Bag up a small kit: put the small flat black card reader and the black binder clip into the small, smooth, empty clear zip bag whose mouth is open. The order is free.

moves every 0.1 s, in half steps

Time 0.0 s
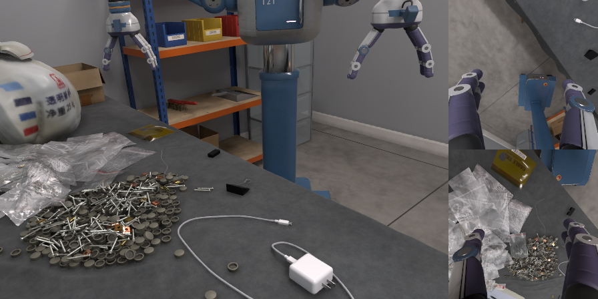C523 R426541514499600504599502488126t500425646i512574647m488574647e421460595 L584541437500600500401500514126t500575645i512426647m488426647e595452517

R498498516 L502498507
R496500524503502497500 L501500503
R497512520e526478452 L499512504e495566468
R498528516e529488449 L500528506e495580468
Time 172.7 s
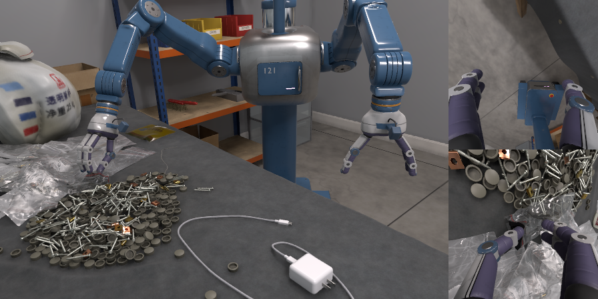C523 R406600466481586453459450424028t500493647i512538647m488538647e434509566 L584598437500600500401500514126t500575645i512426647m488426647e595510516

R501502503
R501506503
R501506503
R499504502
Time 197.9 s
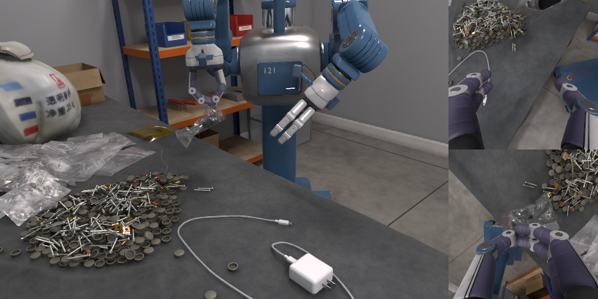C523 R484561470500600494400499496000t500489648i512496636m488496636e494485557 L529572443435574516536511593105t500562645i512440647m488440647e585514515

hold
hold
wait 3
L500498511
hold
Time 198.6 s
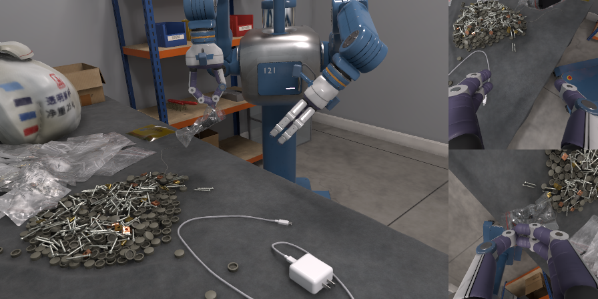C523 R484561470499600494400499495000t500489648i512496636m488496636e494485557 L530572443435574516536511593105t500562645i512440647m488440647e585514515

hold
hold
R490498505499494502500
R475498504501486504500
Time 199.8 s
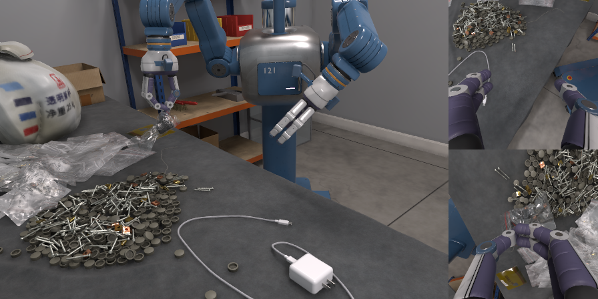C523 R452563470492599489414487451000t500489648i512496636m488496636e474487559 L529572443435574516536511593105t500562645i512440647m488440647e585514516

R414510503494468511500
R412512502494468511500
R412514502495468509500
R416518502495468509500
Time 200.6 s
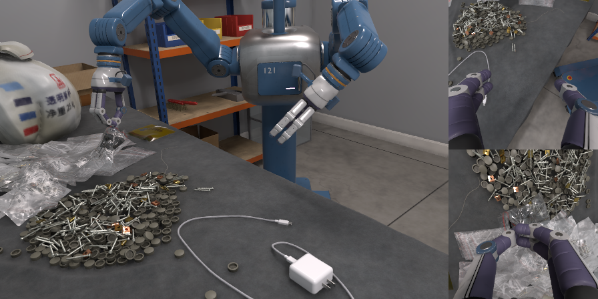C523 R419571469490596475446474420000t500489648i512496636m488496636e449497563 L529572443435574516536511593105t500562645i512440647m488440647e585514516

R445530504494476506500
R454532504494478504500
R462534505494482504500
R470536506495486502500
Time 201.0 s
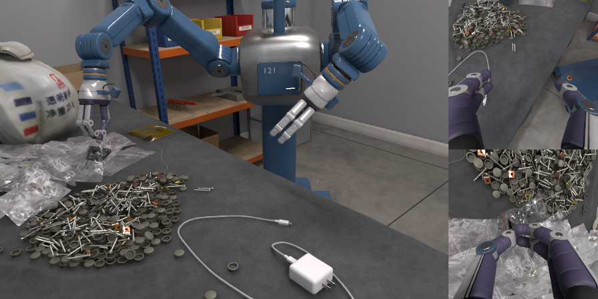C523 R407580468492595468462468413000t500489648i512496636m488496636e441503564 L529572443435574516536511593105t500562645i512440647m488440647e585514516

R483534511497490503500
R491536514
R496534516497498501500
R501534520
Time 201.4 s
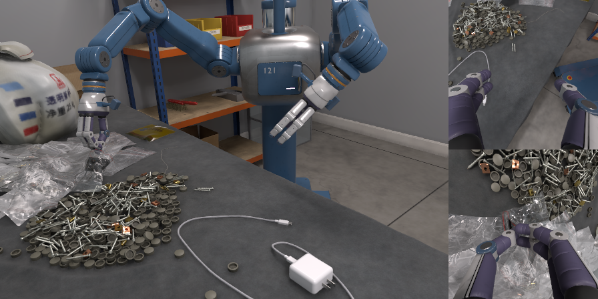C523 R406588469493594466466466412000t500489648i512496636m488496636e437506565 L529572443435574516536511593105t500562645i512440647m488440647e585514516

R503532522
R503530522
R503528522
R502526524
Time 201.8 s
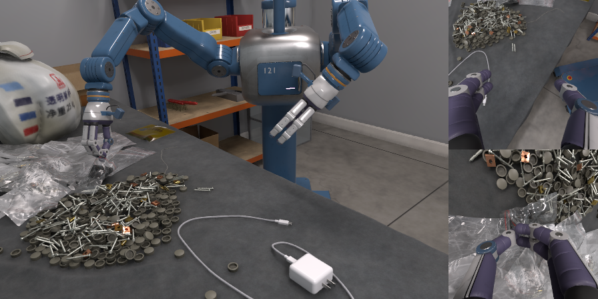C523 R406595472493594466466466412000t500489648i512496636m488496636e434508567 L529572443435574516536511593105t500562645i512440647m488440647e585514516

R502522524
R502518524
R503514522
R503510520
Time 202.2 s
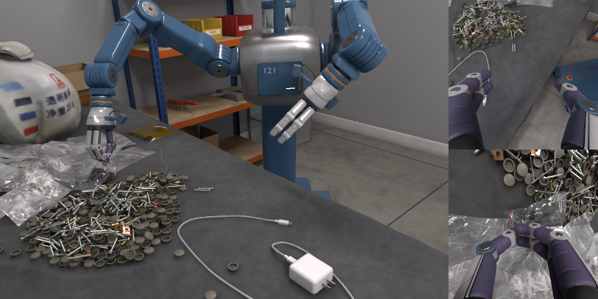C523 R406599475493594466466466412000t500489648i512496636m488496636e432510570 L529572443435574516536511593105t500562645i512440647m488440647e585514516

R503504516
hold
hold
hold
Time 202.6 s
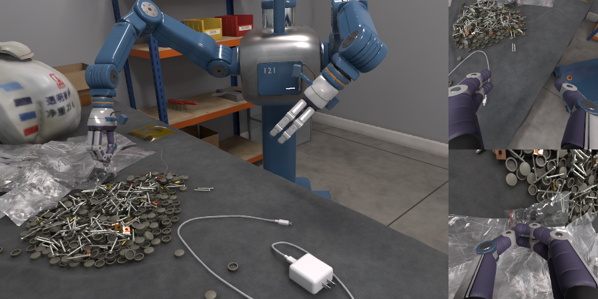C523 R407599475492594466466466412000t500489648i512496636m488496636e431510570 L529572443435574516536511593105t500562645i512440647m488440647e585514516

hold
hold
hold
hold
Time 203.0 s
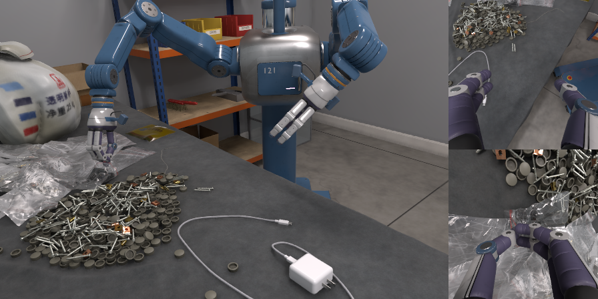C523 R407599475492594466466466412000t500489648i512496636m488496636e431510570 L529572443435574516536511593105t500562645i512440647m488440647e585514516

hold
hold
hold
hold
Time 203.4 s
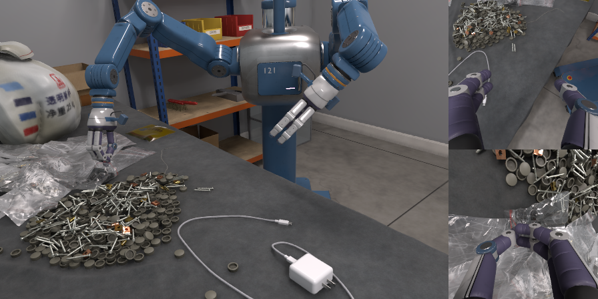C523 R407599475492594466466466412000t500489648i512496636m488496636e431510570 L529572443435574516536511593105t500562645i512440647m488440647e585514516

hold
hold
hold
hold
hold
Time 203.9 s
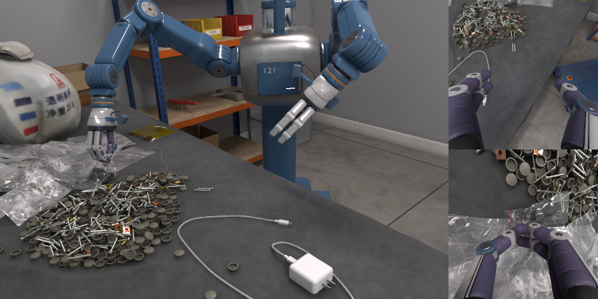C523 R407599475492594466466466412000t500489648i512496636m488496636e431510570 L529572443435574516536511593105t500562645i512440647m488440647e585514516

hold
hold
hold
hold
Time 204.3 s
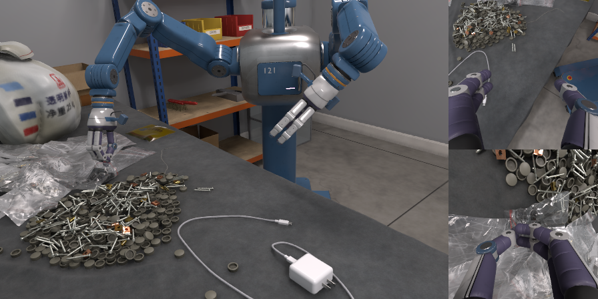C523 R407599475492594466466466412000t500489648i512496636m488496636e431510570 L529572443435574516536511593105t500562645i512440647m488440647e585514516

hold
hold
hold
hold
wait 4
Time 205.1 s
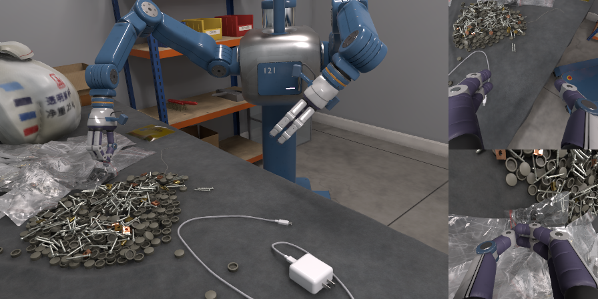C523 R407599475492594466466466412000t500489648i512496636m488496636e431510570 L529572443435574516536511593105t500562645i512440647m488440647e585514516

hold
hold
hold
hold
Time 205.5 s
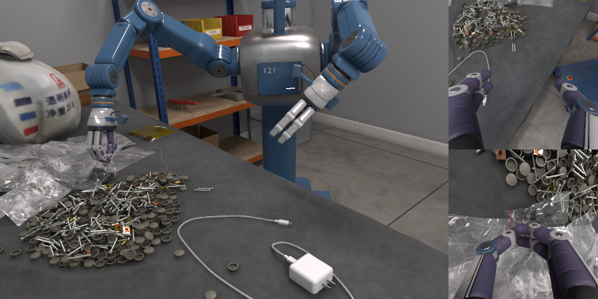C523 R407599475492594466466466412000t500489648i512496636m488496636e431510570 L529572443435574516536511593105t500562645i512440647m488440647e585514516

hold
hold
hold
hold
hold
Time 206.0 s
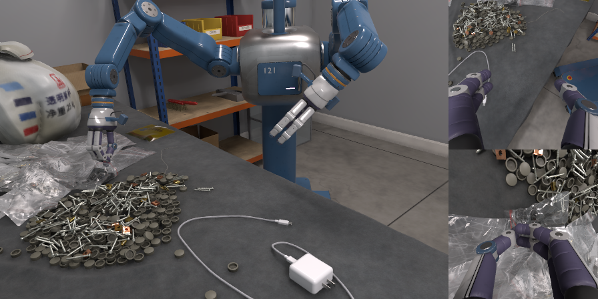C523 R407599475492594466466466412000t500489648i512496636m488496636e431510570 L529572443435574516536511593105t500562645i512440647m488440647e585514516

Rt500502498i500501502m500501502
Rt500487497i500531512m500531512
R500498511t500473495i500550511m500550511
Rt500467497i500553507m500551507
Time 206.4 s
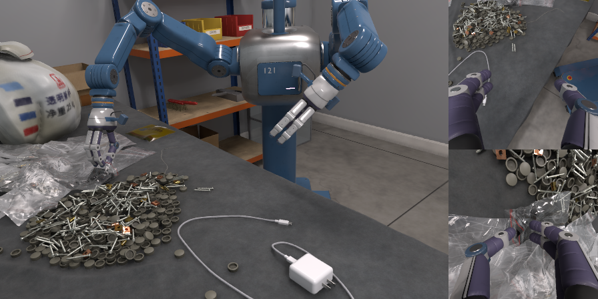C523 R407599476492594466466466412038t500473645i512527648m488527648e431510570 L529572443435574516536511593105t500562645i512440647m488440647e585514516

Rt500476499i500529500m500528500
Rt500488501i500508499m500509499
Rt500497501i500498499m500499499
Ri500497500
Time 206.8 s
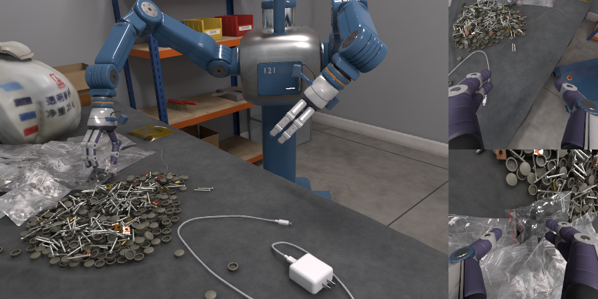C523 R407599476492594466466466412072t500455645i512545647m488544647e431510570 L529572443435574516536511593105t500562645i512440647m488440647e585514516

Rm500498500
R500498511i500499500
hold
R502498513
R503498516
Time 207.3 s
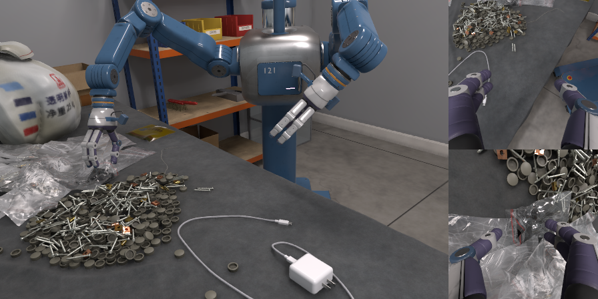C523 R407600476493594466466466412070t500456645i512543647m488543647e431510571 L529572443435574516536511593105t500562645i512440647m488440647e585514516

R503496516
R504496518
R504496523
R506494525
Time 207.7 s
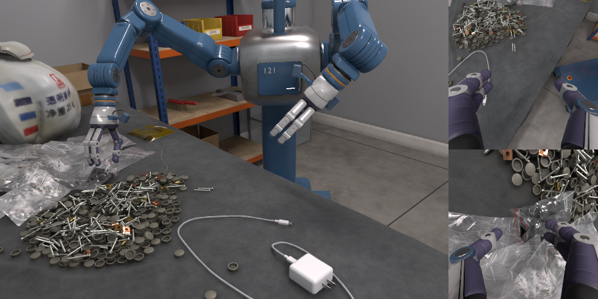C523 R407599478492594466466466412070t500456645i512543647m488543647e430510574 L529572443435574516536511593105t500562645i512440647m488440647e585514516

R508486526
R509478529505500498500
R508470531510500497500
R508458531513500494500
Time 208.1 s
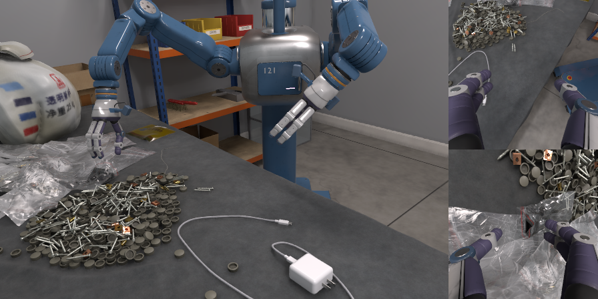C523 R409594482494595470466470411070t500456645i512543647m488543647e429509578 L529572443435574516536511593105t500562645i512440647m488440647e585514516

R510450531515502493500
R510444531517502494500
R512444532519500494500
R512444532519500494500
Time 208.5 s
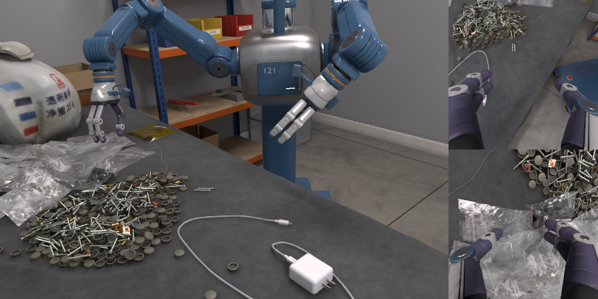C523 R411583488498598482465483408070t500456645i512543647m488543647e433504578 L529572443435574516536511593105t500562645i512440647m488440647e585514516

R511452529515500493500
R508462524513500494500
R504476518
R502490511
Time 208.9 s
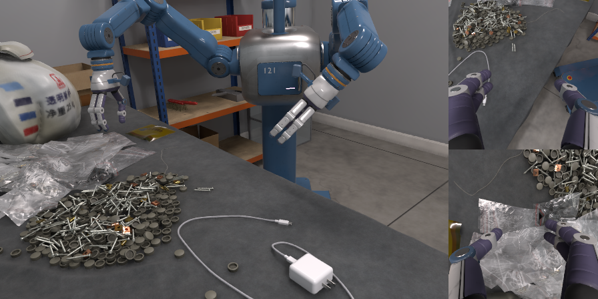C523 R413576491501599489465490407070t500456645i512543647m488543647e436501578 L529572443435574516536511593105t500562645i512440647m488440647e585514516

hold
hold
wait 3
R498498510
hold
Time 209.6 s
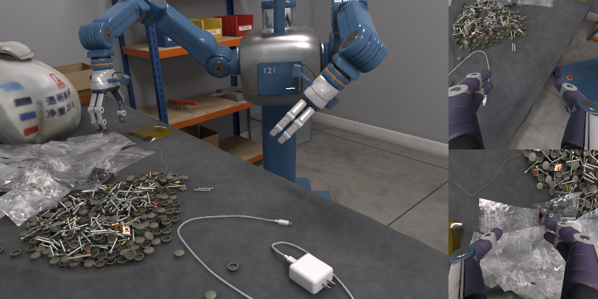C523 R413576491501599489465490407070t500456645i512543647m488543647e436501578 L529572443435574516536511593105t500562645i512440647m488440647e585514516

hold
hold
R502500507
hold
hold
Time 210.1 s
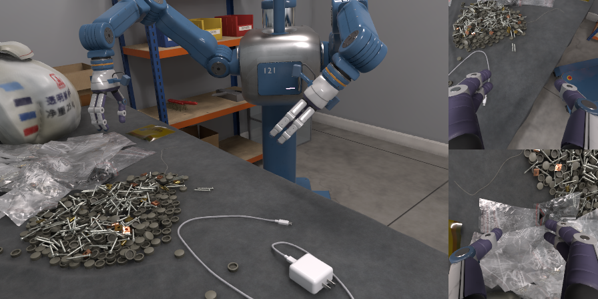C523 R413576491501599489464490407070t500456645i512543647m488543647e436501578 L529572443435574516536511593105t500562645i512440647m488440647e585514516

hold
hold
hold
hold
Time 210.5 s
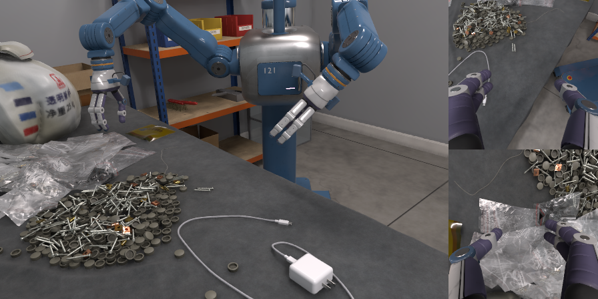C523 R413576491501599489464490407070t500456645i512543647m488543647e436501578 L529572443435574516536511593105t500562645i512440647m488440647e585514516

hold
hold
hold
hold
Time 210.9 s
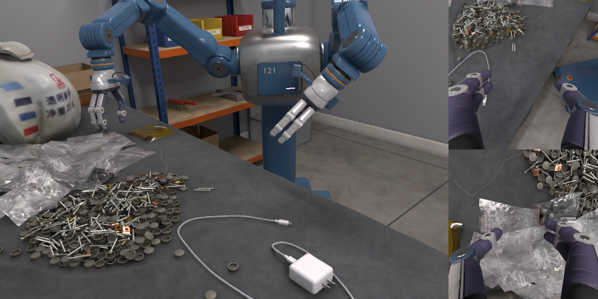C523 R413576491501599489464490407070t500456645i512543647m488543647e436501578 L529572443435574516536511593105t500562645i512440647m488440647e585514516

done
